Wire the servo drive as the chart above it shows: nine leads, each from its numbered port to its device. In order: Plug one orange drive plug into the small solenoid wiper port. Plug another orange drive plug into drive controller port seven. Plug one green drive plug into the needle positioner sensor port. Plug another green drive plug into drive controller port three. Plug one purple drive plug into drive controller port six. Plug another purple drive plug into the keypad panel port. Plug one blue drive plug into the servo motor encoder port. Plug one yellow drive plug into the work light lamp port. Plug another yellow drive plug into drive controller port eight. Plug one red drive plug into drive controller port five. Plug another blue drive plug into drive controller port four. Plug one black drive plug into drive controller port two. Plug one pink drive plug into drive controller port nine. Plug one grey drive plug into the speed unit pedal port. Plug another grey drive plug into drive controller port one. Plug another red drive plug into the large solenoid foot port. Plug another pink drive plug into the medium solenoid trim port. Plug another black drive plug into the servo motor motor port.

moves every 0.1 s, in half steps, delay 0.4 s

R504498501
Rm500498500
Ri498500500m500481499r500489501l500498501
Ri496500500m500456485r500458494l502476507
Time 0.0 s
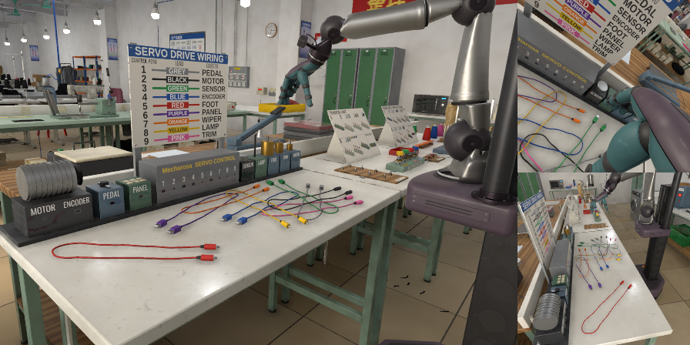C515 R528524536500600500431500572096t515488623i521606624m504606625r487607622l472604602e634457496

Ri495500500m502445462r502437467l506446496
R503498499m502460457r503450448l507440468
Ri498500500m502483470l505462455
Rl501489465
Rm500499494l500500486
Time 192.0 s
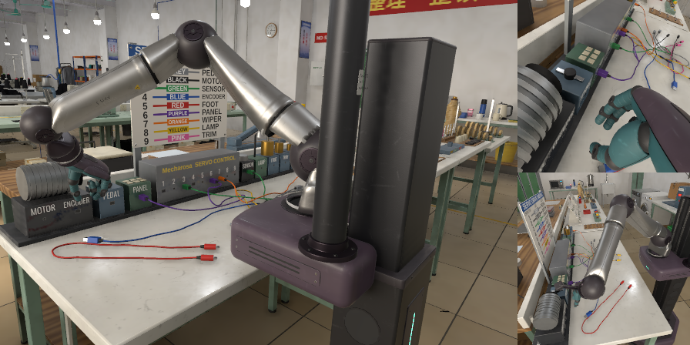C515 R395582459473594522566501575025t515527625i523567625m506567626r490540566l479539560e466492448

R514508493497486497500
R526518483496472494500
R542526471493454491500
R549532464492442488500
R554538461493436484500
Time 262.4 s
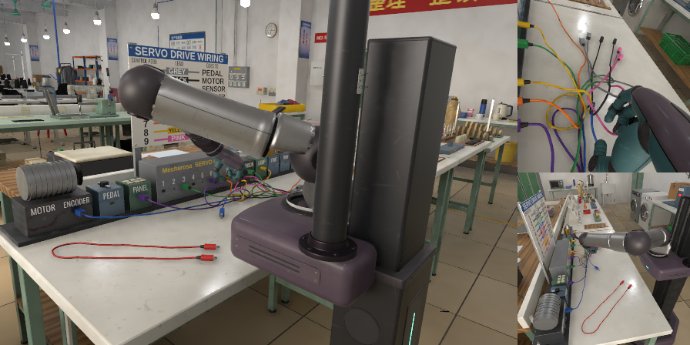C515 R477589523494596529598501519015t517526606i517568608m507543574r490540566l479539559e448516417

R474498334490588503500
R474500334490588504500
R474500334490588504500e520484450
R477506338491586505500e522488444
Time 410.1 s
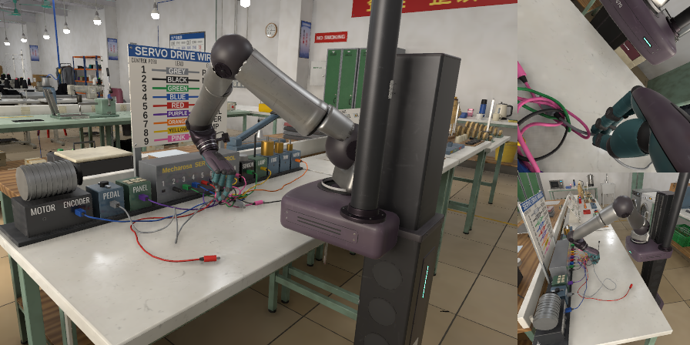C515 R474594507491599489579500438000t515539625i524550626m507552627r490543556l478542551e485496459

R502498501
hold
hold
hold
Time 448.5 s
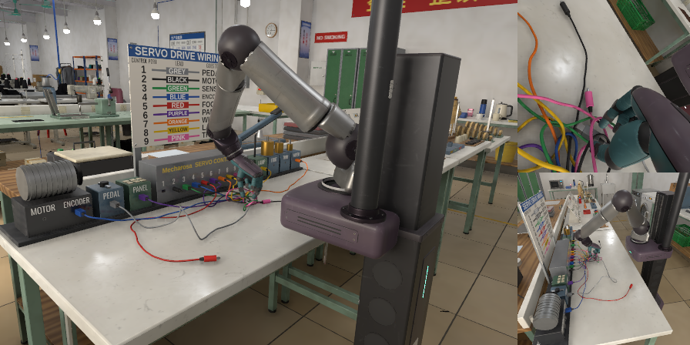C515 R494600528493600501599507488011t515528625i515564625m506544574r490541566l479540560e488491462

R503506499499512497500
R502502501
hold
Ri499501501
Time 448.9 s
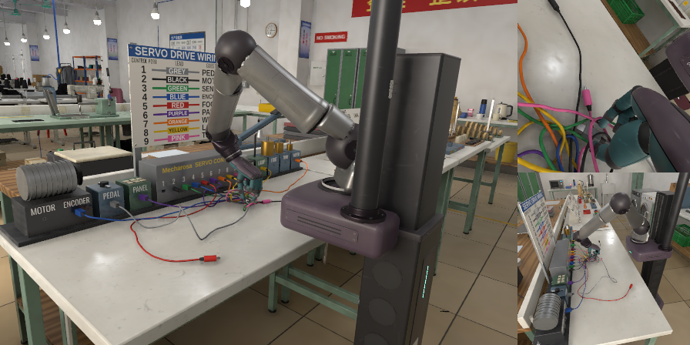C515 R494602528496600502597504478011t515528625i515565625m506544574r490541566l479540560e486493463

hold
R504502500
R504510501499498497500i499500500
R504516501499496493500t500500499
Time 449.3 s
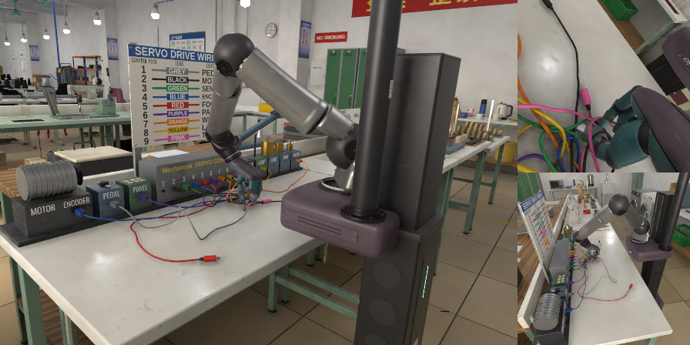C515 R494602528497600501597503474010t515529625i515565626m506544574r490541566l479540560e485495464

R502514501i499500499
Rt500501499
hold
Rt500501500i499502500
Rt500502500i500497500r500500499
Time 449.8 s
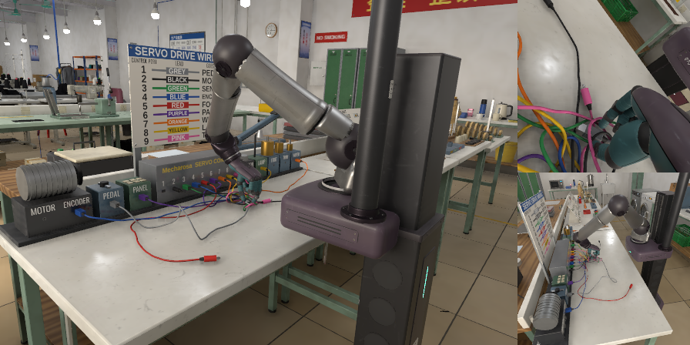C515 R494603528498600501597502475010t515529625i515564626m506544574r490541566l479540560e484496465

Rt501507499i501493498m500500497r500500497l500500498
Rt501509498i501490497
Rt501507498i501494498m500500497r500500497l501500497
Rt500500501i500501501m500500497r500500497
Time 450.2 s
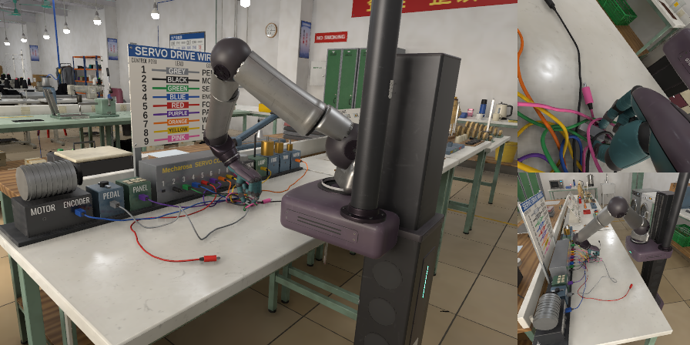C515 R494604528500600501597500476010t515529624i515563625m506544574r490541566l479540560e483497465

Rm500500497l500500498
Rt501506499i501495499
R502498501t501515495i502486495m500500498r499501498l500501498
Rt502520493i503481493m500500497l500501498
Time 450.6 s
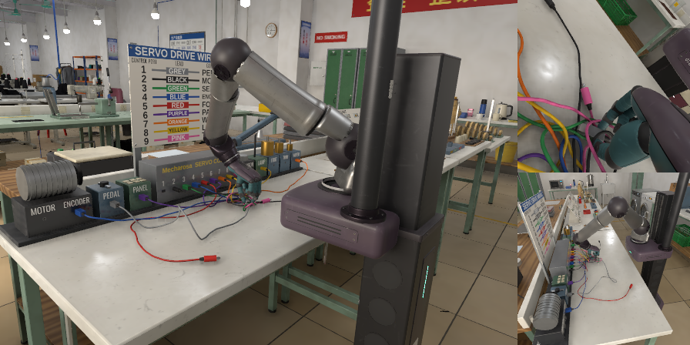C515 R494604528500600501597500476005t515531624i516559624m506544571r491541563l479540558e483497465

Rm500500497r500501497l500501498
Rm500500497l500501498
Rt502519493m500500497r500501497l500501498
Rm500501498l500501498
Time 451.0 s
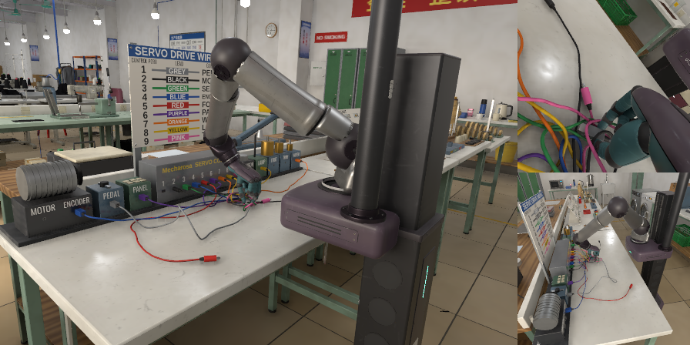C515 R494604528500600501597500476004t515532624i516559625m507544568r490541561l479540555e483497465

Rm500501498
hold
hold
hold
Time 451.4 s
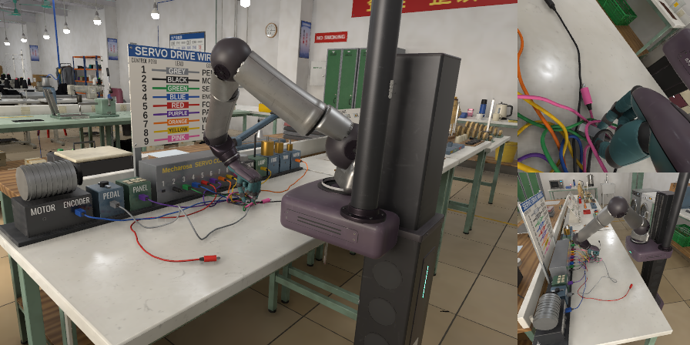C515 R494604528500600501597500476003t515533624i516558625m507544564r490542557l478542552e483497465

hold
R504500500
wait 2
R502486494510500497500
R501474492519500495500
R500468489526500493500
R499470491526500493500
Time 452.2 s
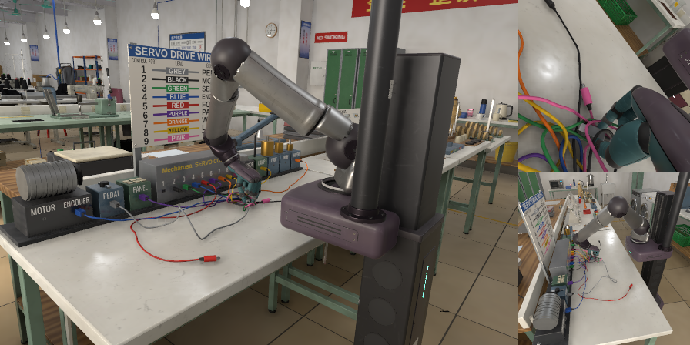C515 R494604528500600501597500476004t515533624i516558625m507545563r490542556l478542551e483497465

R500480494519500495500
hold
R503496499
hold
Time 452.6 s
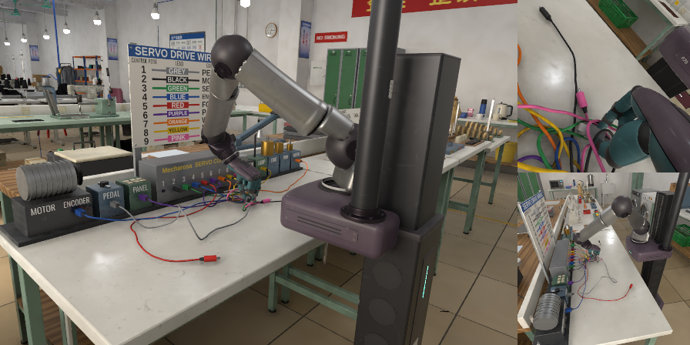C515 R494600527503599513597500476004t515533624i516558625m507545563r490542556l478542551e485496457

hold
hold
hold
hold
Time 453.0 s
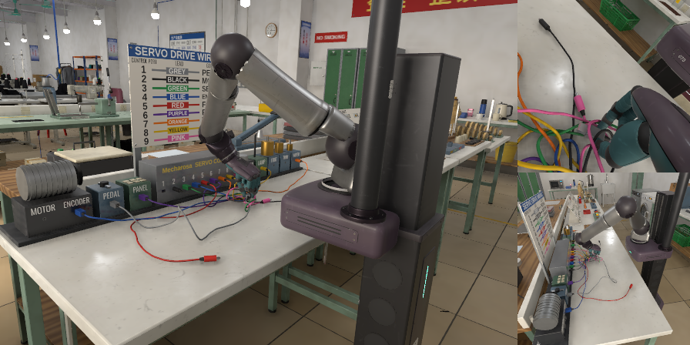C515 R494599527504598517597500476004t515533624i516558625m507545563r490542556l478542551e485496454

hold
hold
hold
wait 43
R501484496512492498500
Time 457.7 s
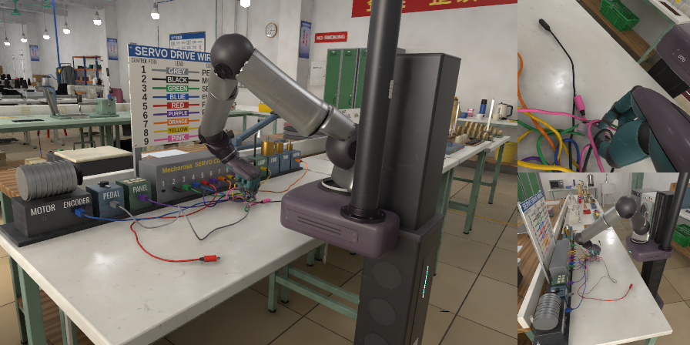C515 R494599527504598517597500476004t515533624i516558625m507545563r490542556l478542551e485496454

R500472489520482497500
R497470486519468497500
R499480487509458499500
R497488490502452501500
R499492493497450501500
